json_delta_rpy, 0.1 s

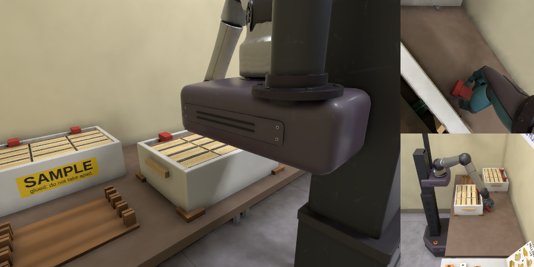R 533 -164 815, -20 -7 -98, 93 32 -21, 26, tips 15 18 124, 15 75 125, 6 43 74, -10 40 66, -21 39 60. Base. Camera -186 383 1145, 75 -59 -31, -63 -78 -5

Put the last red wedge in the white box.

{"arm": {"position": {"x": -0.2, "y": -0.2, "z": -0.4}, "grip": 0.26}}
